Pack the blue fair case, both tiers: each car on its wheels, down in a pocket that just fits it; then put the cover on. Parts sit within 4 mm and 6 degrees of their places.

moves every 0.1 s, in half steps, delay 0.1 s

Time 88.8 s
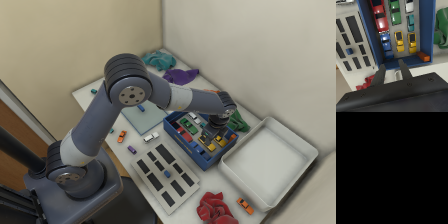C552 R543680358501600500572499569039e475575337

hold
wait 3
R491508496500500500495
R479518490
R455526478500502500500
R433528465500506500500
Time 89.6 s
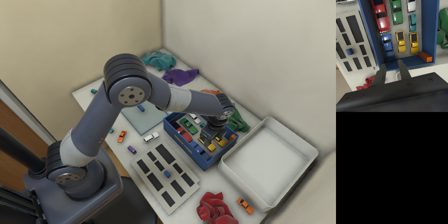C552 R541683357501600500572499569034e475575337

R417528457500506500500
R412528455500506500500
R409530454500506500500
R409532454500506500500
R411536453
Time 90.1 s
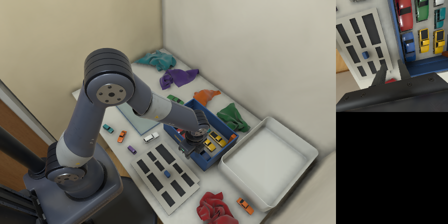C552 R517692344501600500576499565034e465567331

R415542456501504502500
R427550463501506502500
R443556471498504501500
R464548482
R485534492
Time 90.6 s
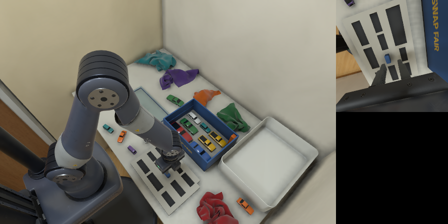C552 R498706334500600500579500562034e468569329

R496516497
R500504500
hold
hold
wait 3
R498506501
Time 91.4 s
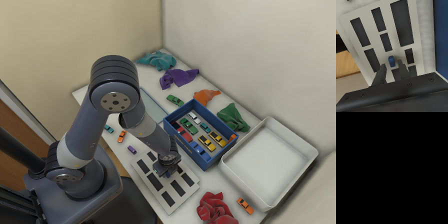C552 R497709334500600500579500562034e470570329

R498516501
R500526500
R502528499502502499500
R499524498
R497514499500500500500
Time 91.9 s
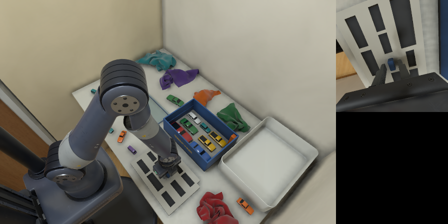C552 R497714334500600500579500561034e475574330

hold
R500500500
hold
R499500498500500500466
hold
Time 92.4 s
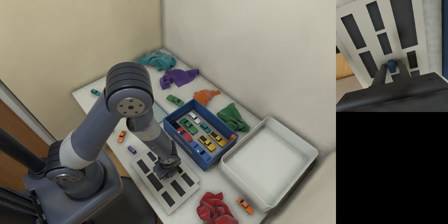C552 R497716334500600500579500561034e477575330

hold
hold
hold
hold
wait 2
R500486500
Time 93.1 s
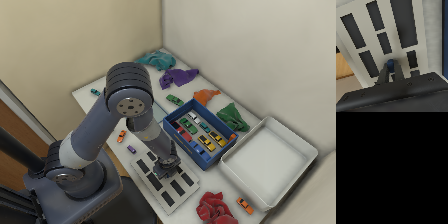C552 R497716334500600500579500561016e477575330

R500466500
R498436501
R501412502
R508402512
R521404523
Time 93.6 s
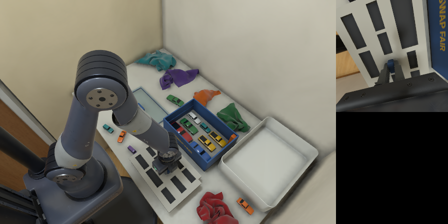C552 R498700334500600500579500561016e465566328

R540426547502500499500
R557454568
R568476580
R571490583504500500500
R569500584
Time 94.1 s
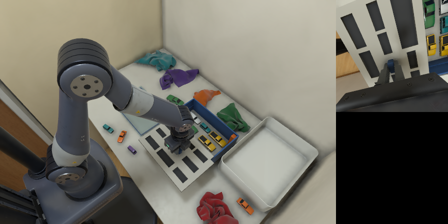C552 R513686353500600502579499561016e459564334

R570504585504500498500
R569504584
R570502581504500498500
R567498578
R559496571
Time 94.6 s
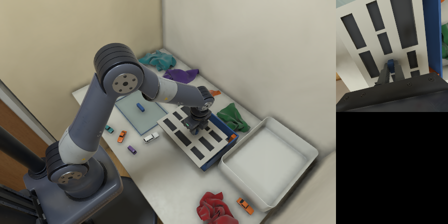C552 R532687377501600503579497561016e472575346

R541500549
R525504528504500498500
R510502511
hold
hold
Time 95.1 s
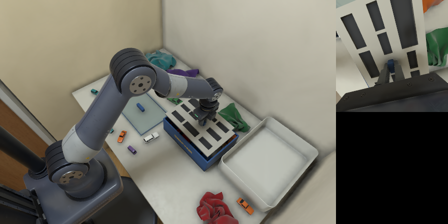C552 R539688384501600505579496561016e476580350

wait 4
R497498490
R498502483
R497506486
R498508492
R499506494
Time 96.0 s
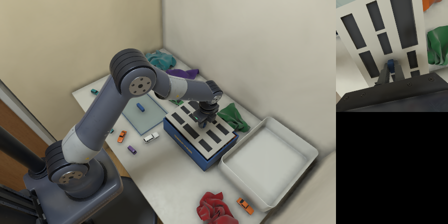C552 R538689382501600505579496561016e476580349

R499504494
R497500495
R496498493497500499500
R497500495
R499502498496500502500
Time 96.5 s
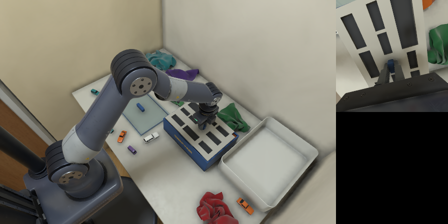C552 R538691381502600504579496562016e477580349

R499504498495500503500
R499506498495500503500
R498506501
R498504501
R498502501
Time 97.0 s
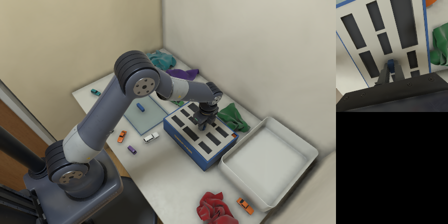C552 R538693381500600500579500562016e478583350

R499504498
hold
hold
R497496499
hold
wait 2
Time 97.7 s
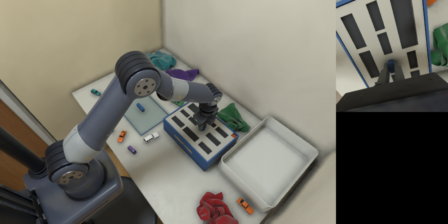C552 R538694381500600500579500562016e479583351

R499506498
R499516498
R499526498
R497530499
R497526499
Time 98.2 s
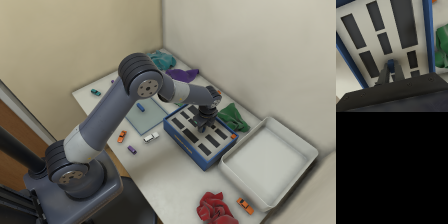C552 R538700381500600500579500562016e481586352

R499518498
R499510498
R499504498500500500512
hold
R499500498
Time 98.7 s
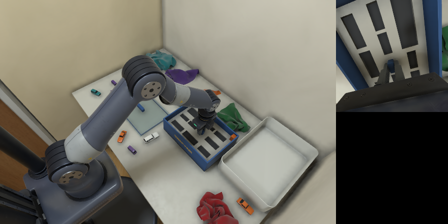C552 R539703381500600500579500562025e482588352

R497500499
hold
hold
hold
R499486498
R497472499
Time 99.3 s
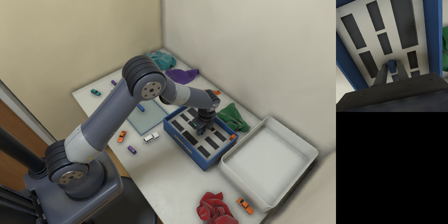C552 R538702381500600500579500562028e482587352

R488464499500502500500
R473462500500506500500
R445466501500516500500
R418474501500524500500
R401482503500526500500
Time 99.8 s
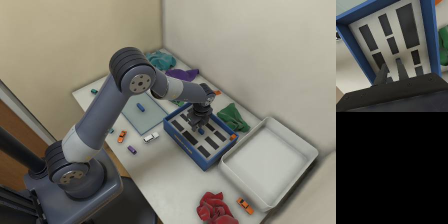C552 R527693382500600500585500552028e472577351

R396488503500528500508
R394492504500530500500
R394494503500528500500
R394498503500528500500
R394502503501530502500
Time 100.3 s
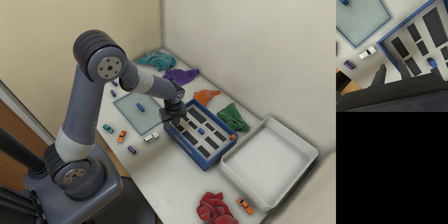C552 R501692383501600500595499530036e459568350

R394504504501530502500
R396504503500528500500
R396508503500528500500
R396510503501528502500
R396514503501530502500
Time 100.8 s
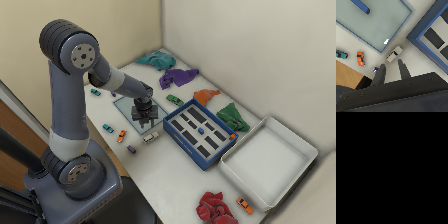C552 R469694384501600500600499500036e442562351

R398518503501530502500
R401528503501528502500
R406536505501526502500
R421552504501520502500
R445562501501514502500
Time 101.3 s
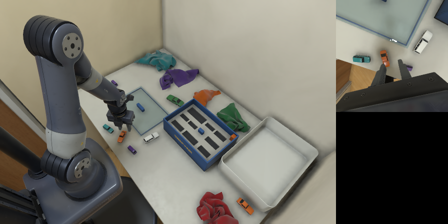C552 R444701385501600500597499476036e434562357

R471554501501508502500
R491536500
R499518498
hold
hold
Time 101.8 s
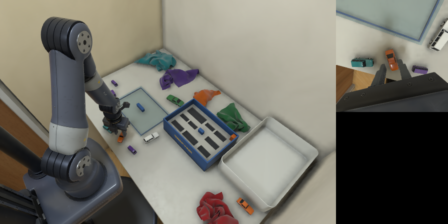C552 R439712386500600500596500471036e435570371

hold
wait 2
R502500499
R504500498
hold
hold
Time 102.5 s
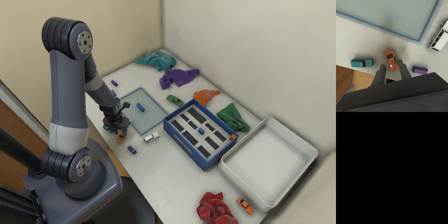C552 R439712386500600500596500471036e435570371

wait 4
R500506500
R501514502
R501520502
R499520498500502500500
R499516498
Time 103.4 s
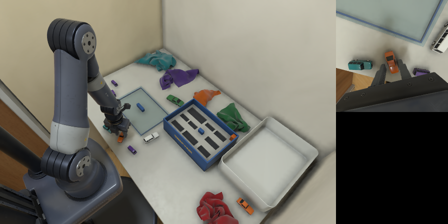C552 R439715386500600500596500471036e436572374

R502512499500500500500
hold
hold
R499498498
R499500498500500500464
hold
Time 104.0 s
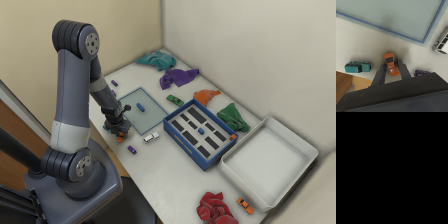C552 R439718386500600500596500471036e437575377

hold
hold
hold
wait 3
R501486497
R502470499
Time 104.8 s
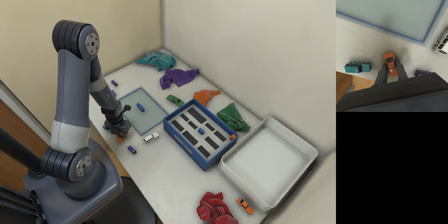C552 R439718386500600500596500471025e437575377

R506446499500498500500
R518428500500492500500
R545426500500482500500
R570436505500474500500
R587450507500468500500
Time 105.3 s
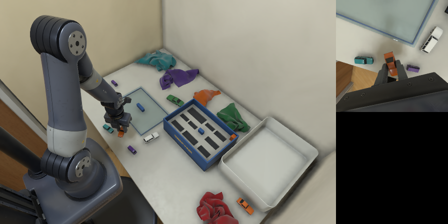C552 R446701387500600501598500480025e435562357

R596462507499464498500
R600472507499462498500
R600480507499462498500
R603484508499460498500
R603486508500460500500
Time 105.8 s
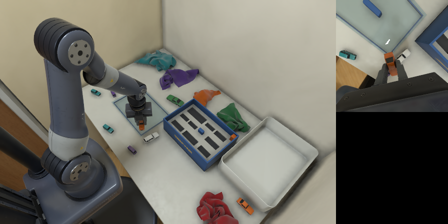C552 R470693389500600500599500511025e443562353

R603488508500460500500
R601490509499462498500
R601498509501462497500
R596508507502462499500
R577530506500470500500
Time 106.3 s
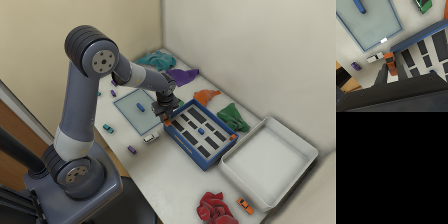C552 R498690391500600500588500547025e456568354

R551550503499480498500
R525548501501490497500
R506532499
R499514498
R497504499500500500500
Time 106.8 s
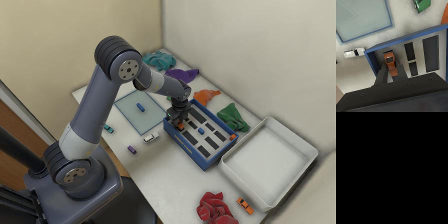C552 R511700392500600500579500561025e467577358

hold
hold
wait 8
R498500496502498499505
R497502495
R498504496
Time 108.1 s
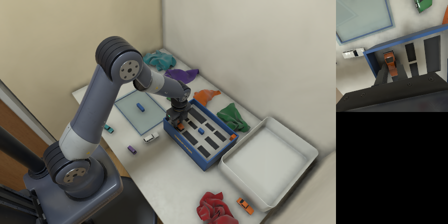C552 R511701392500600501579499562025e467577358

R499508498
R500510500
R499510498
R499506498
R499502498500500500510
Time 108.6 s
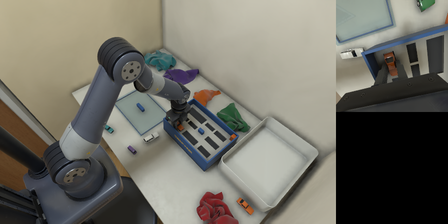C552 R510704392500600501579499562026e469579359

R499500498500500500506
hold
hold
hold
hold
R497486499
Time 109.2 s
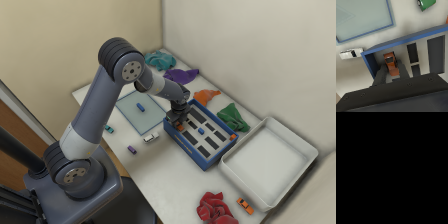C552 R510704392500600501579499562032e469579359

R493470504
R479448515500502500500
R460436527
R439442540500502500500
R427456551500504500500
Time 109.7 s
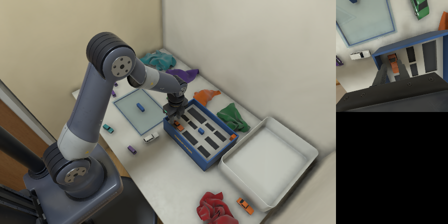C552 R506694396501600501579499561032e462573357

R419472557500506500500
R415484559
R414492560501504502500
R414498560501506502500
R413502562500506500500
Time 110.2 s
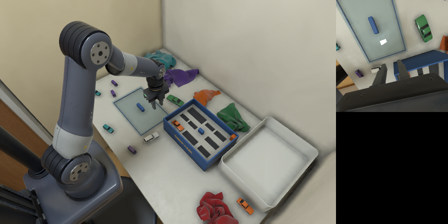C552 R484686411501600500582499558032e448569362

R416506561500504500500
R414510560501504502500
R414510560501504502500
R415512561501504502500
R416514561501506502500
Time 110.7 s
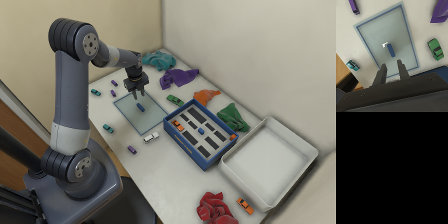C552 R459689429501600500584500554032e438571372

R415518559
R417520558502504499500
R417524558502506499500
R419528557501504502500
R419534557501504502500
